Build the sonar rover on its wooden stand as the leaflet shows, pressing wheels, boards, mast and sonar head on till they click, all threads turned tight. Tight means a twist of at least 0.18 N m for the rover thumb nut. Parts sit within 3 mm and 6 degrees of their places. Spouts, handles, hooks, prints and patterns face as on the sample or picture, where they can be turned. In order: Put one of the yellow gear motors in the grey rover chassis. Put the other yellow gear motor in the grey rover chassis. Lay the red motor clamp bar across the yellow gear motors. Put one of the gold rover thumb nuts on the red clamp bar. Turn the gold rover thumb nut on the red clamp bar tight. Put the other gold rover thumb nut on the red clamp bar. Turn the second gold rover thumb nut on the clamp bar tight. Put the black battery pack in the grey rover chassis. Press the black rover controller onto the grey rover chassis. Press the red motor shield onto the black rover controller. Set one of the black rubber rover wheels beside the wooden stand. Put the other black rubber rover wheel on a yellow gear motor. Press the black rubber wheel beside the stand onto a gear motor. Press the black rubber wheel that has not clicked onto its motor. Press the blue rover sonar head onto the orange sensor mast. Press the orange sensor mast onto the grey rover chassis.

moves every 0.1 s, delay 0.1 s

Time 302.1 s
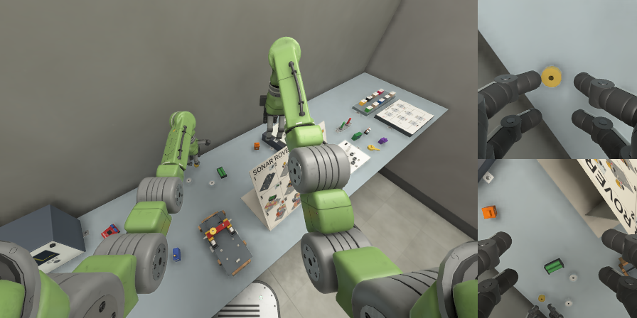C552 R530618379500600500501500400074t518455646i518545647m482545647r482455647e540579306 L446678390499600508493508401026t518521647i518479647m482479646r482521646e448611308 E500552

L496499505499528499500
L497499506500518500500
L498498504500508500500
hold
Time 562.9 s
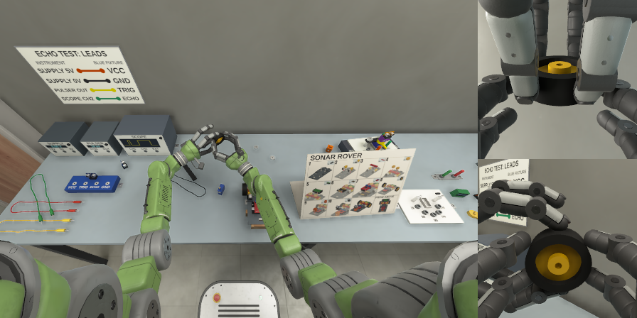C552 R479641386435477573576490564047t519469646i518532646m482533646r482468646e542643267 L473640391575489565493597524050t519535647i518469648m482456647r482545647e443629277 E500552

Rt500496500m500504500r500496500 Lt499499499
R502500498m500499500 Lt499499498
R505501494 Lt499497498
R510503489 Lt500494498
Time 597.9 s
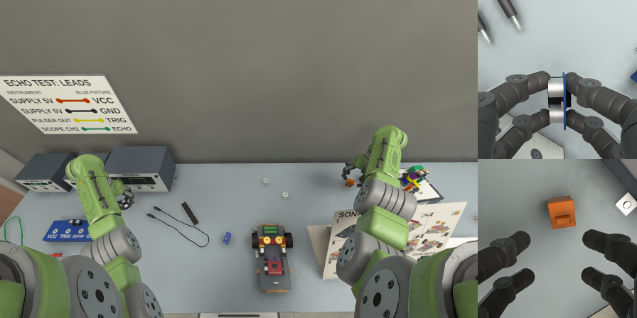C552 R628678363500600500579500439042t519471647i518529647m482529647r482471647e586604299 L379683335500600500421500438008t518511647i518487647m482489646r482513646e426619274 E500552

R505505501500494500500
R508510502500492500500
R508517502500492500500
R506519501500494500500
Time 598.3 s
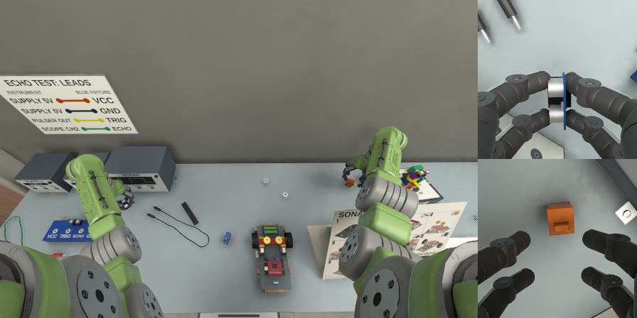C552 R631681364500600500584500446042t519471647i518529647m482529647r482471647e589603302 L379683335500600500421500438008t518511647i518487647m482489646r482513646e426619274 E500552

R502519500
R500518499
R499518499
R499514499
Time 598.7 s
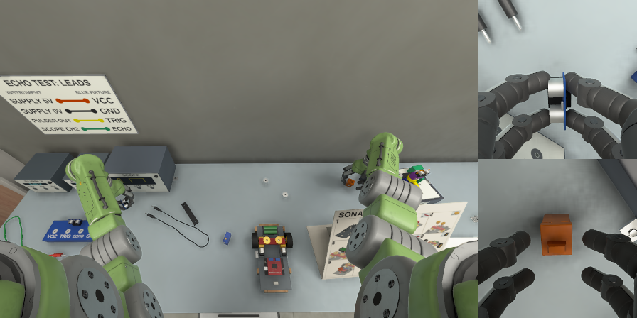C552 R632690364500600499586500449042t519471647i518529647m482529647r482471647e591603304 L379682335500600500421500438008t518511647i518487647m482489646r482513646e426619274 E500552

R499509499e503493504
R499504499501500500500
hold
hold
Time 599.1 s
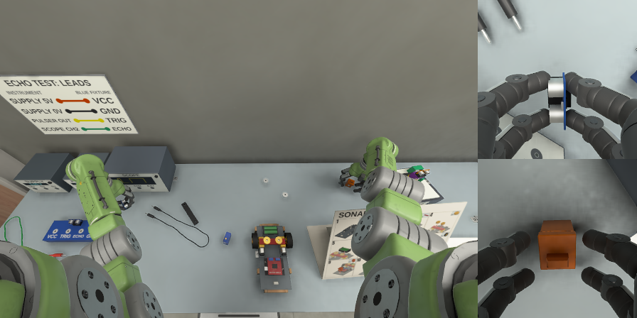C552 R632694364500600500586500449042t519471647i518529647m482529647r482471647e591601305 L379683335500600500421500438008t518511647i518487647m482489646r482513646e426619274 E500552

hold
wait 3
R499498497
hold
hold
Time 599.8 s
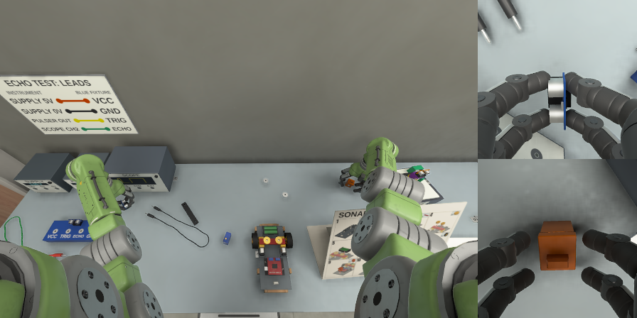C552 R632693364500600500586500449042t519471647i518529647m482529647r482471647e591602305 L379683335500600500421500438008t518511647i518487647m482489646r482513646e426619274 E500552

hold
Rt500509500i500494500
Rt500510500i500496502 Lt500486494m500515494
Ri500496502
Ri500496501
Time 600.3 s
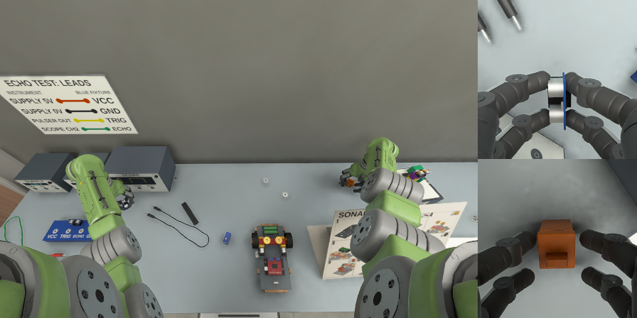C552 R632693364500600500586500449032t519477647i518526647m482529647r482471647e591602305 L379683335500600500421500438008t518511647i518487647m482489646r482513646e426619274 E500552

Ri500494500
Ri500494500
Ri500494500
Ri500493500
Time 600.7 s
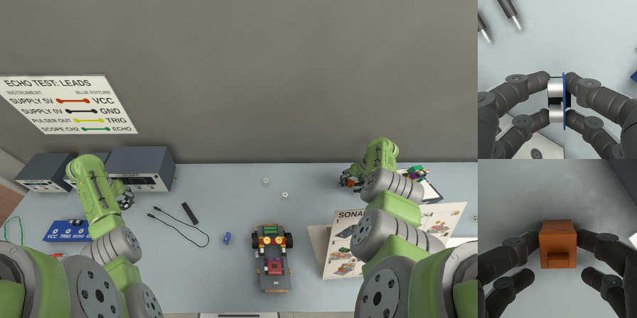C552 R632693364500600500586500449024t519480647i518520649m482529647r482471647e591602305 L379683335500600500421500438008t518511647i518487647m482488646r482513646e426619274 E500552

Rt499501499i500493499
hold
Rt499504498
Rt500505498
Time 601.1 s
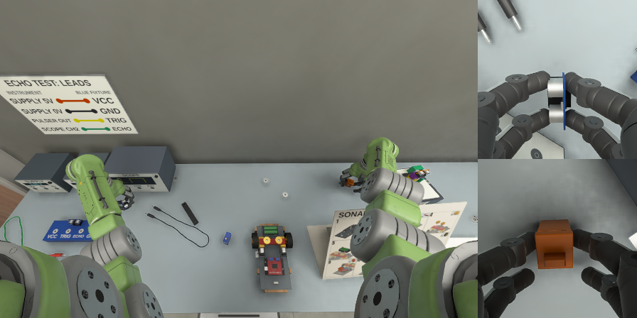C552 R632693364500600500586500449023t518479647i518518649m482529647r482471647e591602305 L379683335500600500421500438008t518511647i518487647m482488646r482513646e426619274 E500552

R499498498t501507498 L500499499500501500500
R499492498 L502498499500507500500
R498484499e496503496 L504495499500515500500
R494475501500499500500e492506495 L506493499500525500500
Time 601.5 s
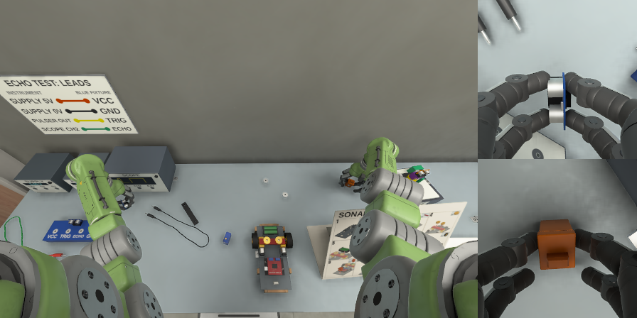C552 R632692364500600500586500449022t519481646i518519649m482529647r482471647e590602303 L380682335500600500418500443008t518511647i518487647m482488646r482513646e427619274 E500552

R488470502500496500500 L506491499501534500500
R478465503500494500500 L507492499500539500500
R468463503500493500500 L506493499500540500500e503508500
R459465500500492500500 L506493499500540500500
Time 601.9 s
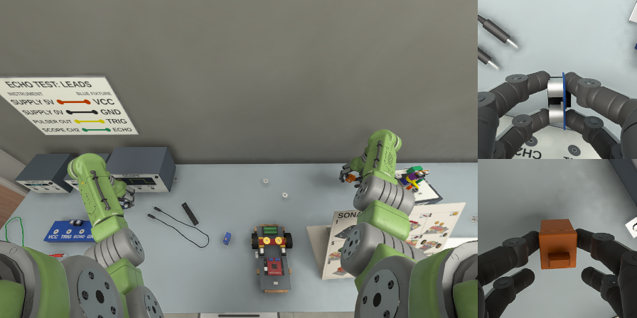C552 R627682365500600500588500453022t519481646i518519649m482529647r482471647e586606301 L382680335500600500402500481008t518511647i518487647m482488646r482513646e428621273 E500552

R453470497499492500500 L506493499500540499500
R449476493499492501500 L506493499500540499500
R447480491499492501500 L505493499500540500500
R446486488499493501500 L506493499500540500500
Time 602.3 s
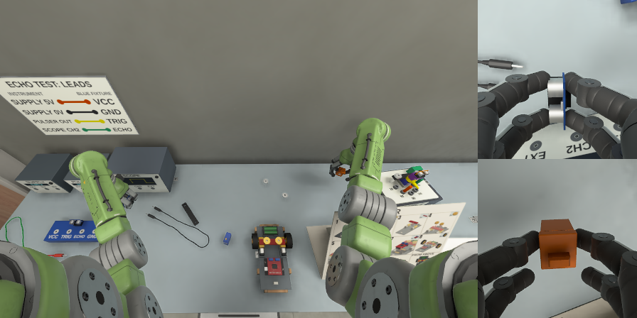C552 R607669364501600500593500464022t519481646i518519649m482529647r482471647e572609293 L385678335500600500410500544008t518511647i518487647m482488646r482513646e430623272 E500552

R445488487499493501500 L506493499500540500500
R446491486499493501500 L506493499500540500500
R445493486499493501500 L507493499500540500500
R445495486500493501500 L507492499500539500500
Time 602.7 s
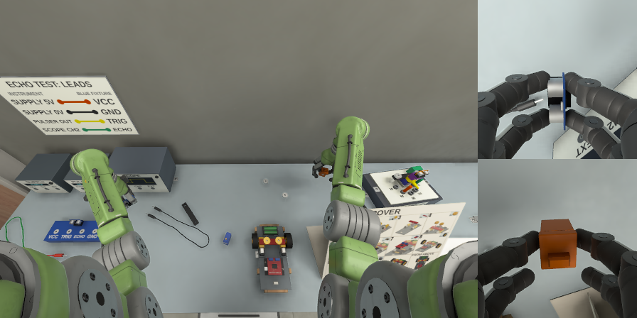C552 R584664359501600500597499474022t519481646i518519649m482529647r482471647e561610284 L388675335500600500448500585008t518511647i518487647m482488646r482513646e431625272 E500552

R444496487500493501500 L507491499500536500500
R445497487499493501500 L507492499500528500500
R444499488499492501500e482502489 L506494499500520499500
R444500491499492501500e483503492 L503497499500510499500
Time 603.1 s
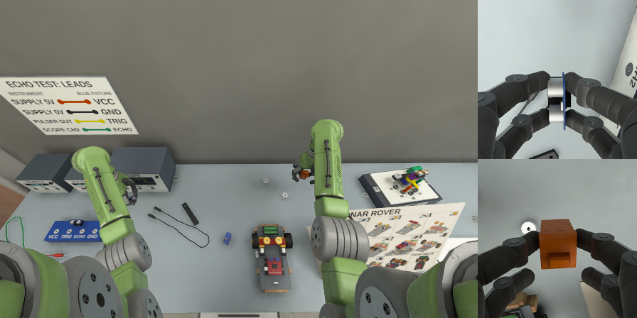C552 R565663355501600500598499482022t519481646i518519649m482529647r482471647e554610279 L390672335499600500488500599008t518511647i518487647m482488646r482513646e432625272 E500552

R444502493499491501500 L501498500500503500500
R446503497500491501500
R450505500500491501500
R461505501500493501500
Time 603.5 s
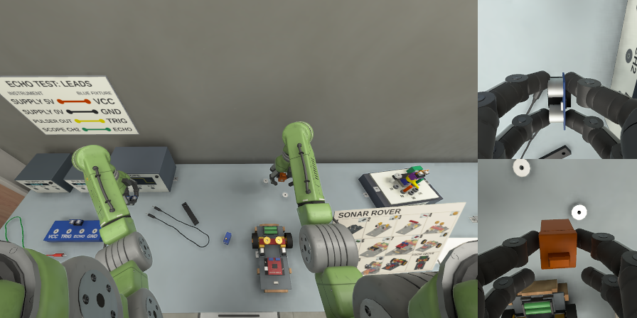C552 R539663352501600500600499496022t519481646i518519649m482529647r482471647e546611276 L391671335500600500497500600008t518511647i518487647m482488646r482513646e432625272 E500552

R474504501500495501500
R487502500
hold
hold
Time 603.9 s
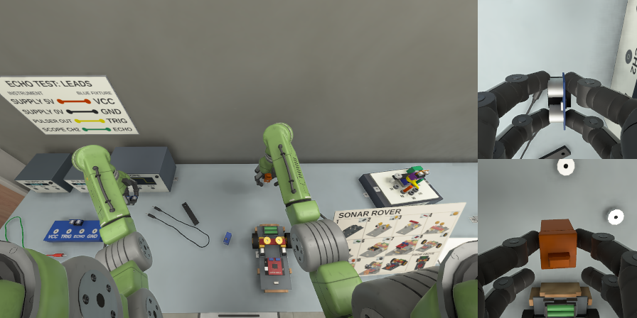C552 R529665353500600500600500502022t519481646i518519649m482529647r482471647e543611277 L391671335500600500497500600008t518511647i518487647m482488646r482513646e432625272 E500552

hold
hold
R501499500
R502500500 L501499499
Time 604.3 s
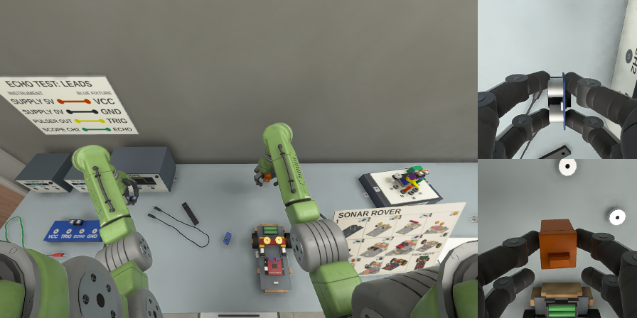C552 R529665353500600500600500502022t519481646i518519649m482529647r482471647e543611277 L391671335500600500497500600008t518511647i518487647m482488646r482513646e432625272 E500552

R503500500
hold
hold
hold
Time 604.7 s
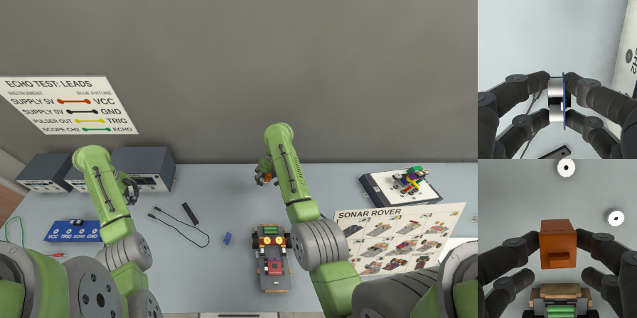C552 R530665353500600500600500502022t519481646i518519649m482529647r482471647e544611277 L391671335500600500497500600008t518511647i518487647m482488646r482513646e432625272 E500552

L501499498 B498500500
B492498500
B482496500
B471493500
B460491500
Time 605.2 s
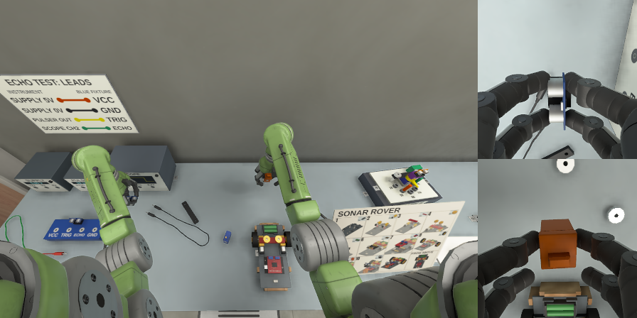C552 R530665352500600499600500502022t519481646i518519649m482529647r482471647e545610273 L391672334500600499497501600008t518511647i518487647m482488646r482513646e433625267 E500552

L502496495 B451489501
B444488501
B439487501
B434486500
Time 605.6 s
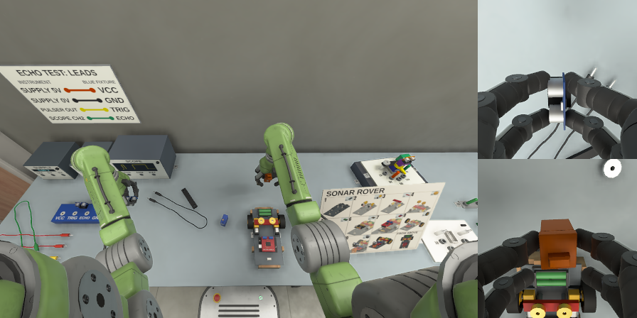C552 R530664353500600500600500502022t519481646i518519649m482529647r482471647e544611274 L391671335500600500497500600008t518511647i518487647m482488646r482513646e433625268 E500552

B431485500
B430484500
B431484501
B434485501
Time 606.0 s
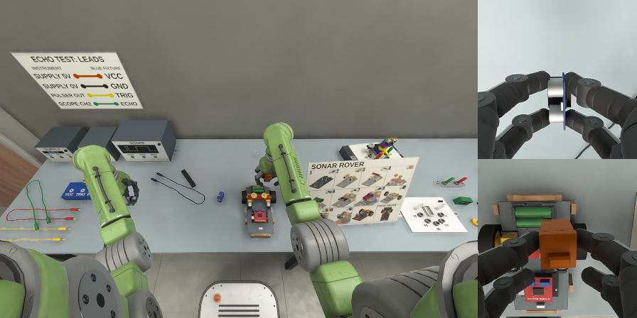C552 R530665353500600500600500502022t519481646i518519649m482529647r482471647e545611274 L391671335500600500497500600008t518511647i518487647m482488646r482513646e433625268 E500552

B437486501
Lt500486493i500518493r500485494 B443487500
B449489500
B458491500
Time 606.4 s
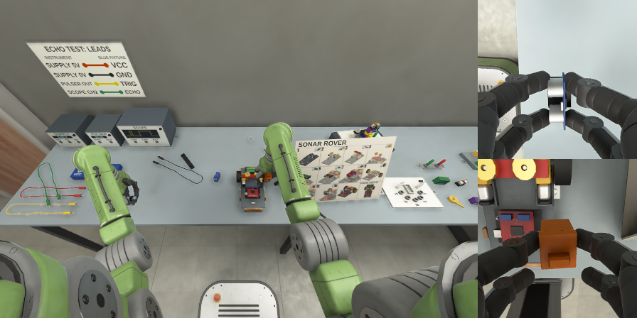C552 R530664354500600500600500502022t519481646i518519649m482529647r482471647e544611277 L391671336500600500497500600008t518511647i518486647m482488646r482513646e432625271 E500552

B467493501
B478495501
B488497500
hold
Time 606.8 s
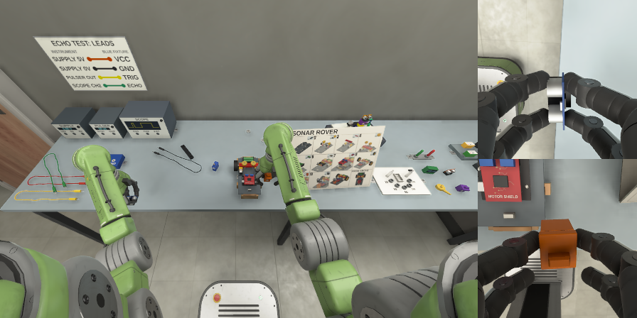C552 R530664354500600500600500502022t519481646i518519649m482529647r482471647e543611279 L391671336500600500497500600008t518510646i518486647m482488647r482513646e432625274 E500552

hold
hold
hold
R501498496500500500500
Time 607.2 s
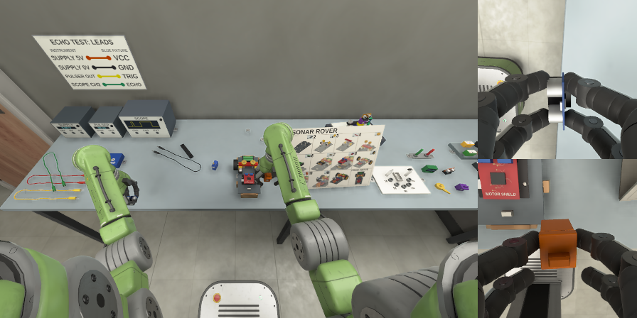C552 R530665353500600500600500502022t519481646i518519649m482529647r482471647e544611277 L391671335500600499497501600008t518510646i518486647m482488647r482513646e432625271 E500552

R501498496
hold
hold
hold
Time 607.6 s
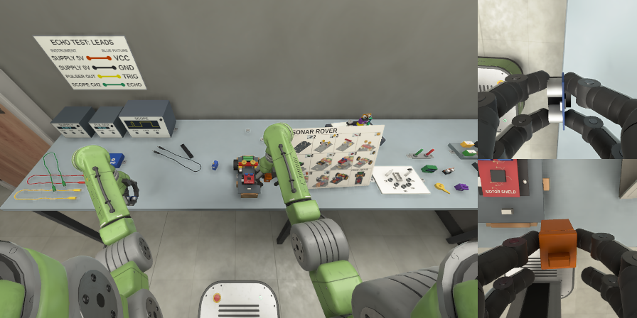C552 R530665353500600500600500502022t519481646i518519649m482529647r482471647e543611278 L391671335500600500497500600008t518510646i518486647m482488647r482513646e432625272 E500552

R491504499 L511499501
R480509497 L523499501
R467514496 L538499502
R461517496 L548499503
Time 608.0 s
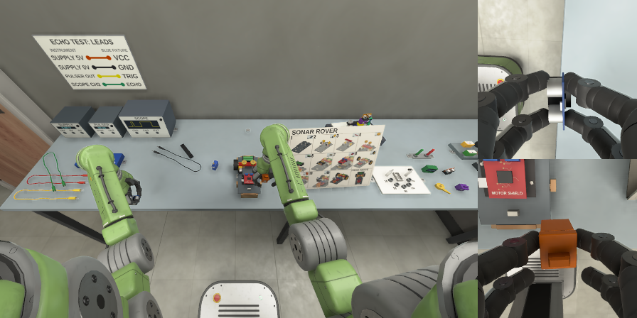C552 R525667353500600499600500502022t519481646i518519649m482529647r482471647e541611278 L397671336500600500497500600008t518510646i518486647m482488647r482513646e436625270 E500552

R464515497501500500500 L555499505
R474512498 L557499505i500519491m500516493r500486494
R487506499 L558499506
L558499505
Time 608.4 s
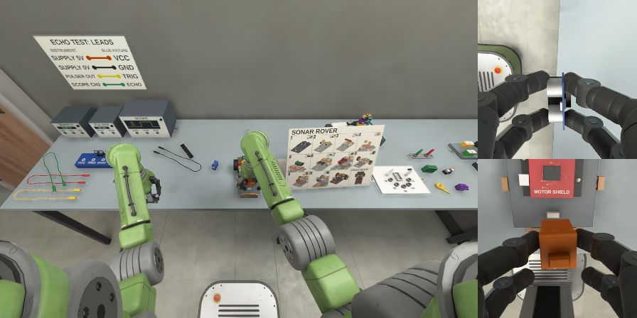C552 R511673352501600500600499502022t519481646i518519649m482529647r482471647e537612279 L419671338499600500497500600008t518510646i518486647m482488647r482513646e444625266 E500552

L559500505
L558500505
L558499505
R500499499 L557499505500501499500
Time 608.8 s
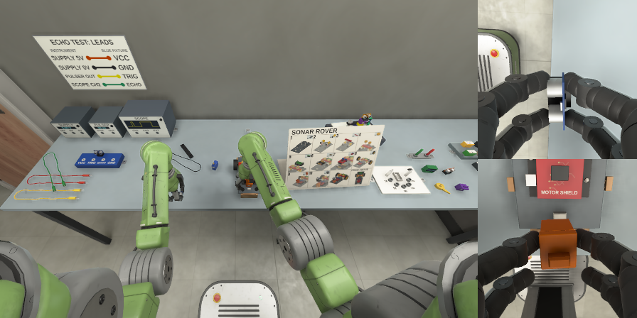C552 R511673352500600500600500502022t519481646i518519649m482529647r482471647e537613279 L442671341499600500497500600008t518510646i518486647m482488647r482513646e450624266 E500552

L555499505
L551499505
L540499504
L528500502
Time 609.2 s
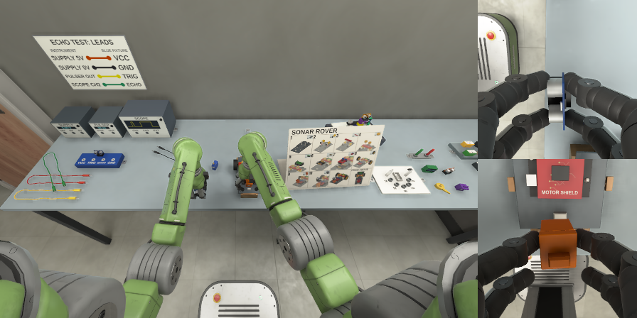C552 R511673352500600500600500502022t519481646i518519649m482529647r482471647e537613279 L464671343499600500498500600008t518510646i518486647m482488647r482513646e455622268 E500552

L514499500
hold
L500499499
hold
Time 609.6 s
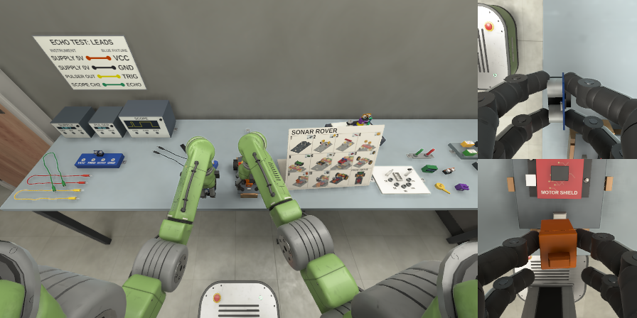C552 R511673352500600500600500502022t519481646i518519649m482529647r482471647e537613279 L469671344500600500498500600008t518510646i518486647m482488647r482513646e455622269 E500552

hold
R501502500499501497500
R501506502499502493500
R501514502
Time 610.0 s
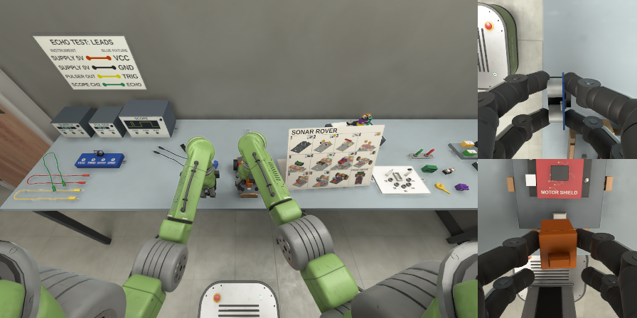C552 R511674352501600500600499502022t519481646i518519649m482529647r482471647e536612280 L470671344500600500498500600008t518510646i518486647m482488647r482513646e455622269 E500552

R501520500500501497500
R501519499
R500512499
R500506499
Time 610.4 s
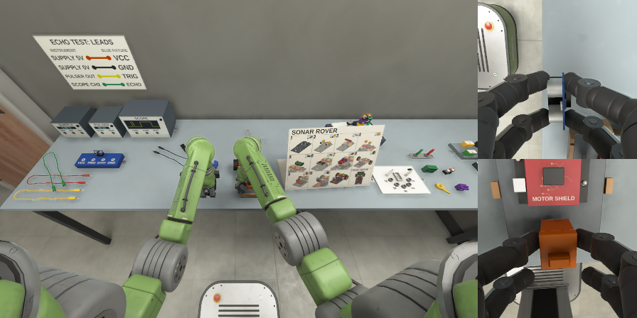C552 R511681353507600499600493500022t519481646i518519649m482529647r482471647e535614282 L470671344500600500498500600008t518510646i518486647m482488647r482513646e456622269 E500552

hold
hold
hold
R500500499501500499500
R500502499501499498500
